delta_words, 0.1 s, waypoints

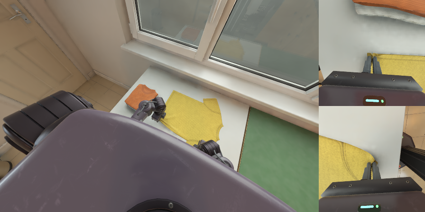R 227 723 54, 0 100 1, -50 1 -87, 5. L -3 723 284, 0 100 0, 50 -1 86, 5. Base. Camera 737, 0 88 47, 100 0 0

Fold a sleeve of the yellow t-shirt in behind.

R down 2 tipnear 1 open 1 L left 1 down 3 near 1 tipaway 0 open 1 B500500500
